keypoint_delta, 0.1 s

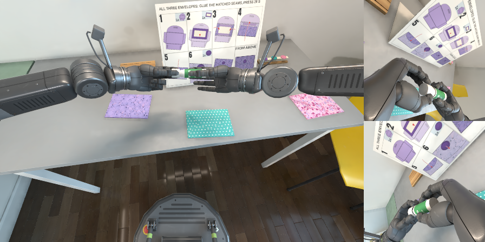R 34 299 353, -100 -2 1, -1 64 77, 16, tips 14 36 125, 24 68 125, 5 68 124, -18 139 103, -36 119 90. L -23 303 360, 100 0 0, 0 -65 -76, 16, tips 15 -30 124, 24 -61 125, 5 -62 125, -10 -42 56, -22 -41 51. Base. Head 0 49. Camera 493, 0 85 53, 100 0 0

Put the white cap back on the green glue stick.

R492500500501510512501491489t503520493i498490496m500491497r500500500l500500500 L500500500500510511500491489t502481494i498511496m500509496r500500500l500500500 B500500500
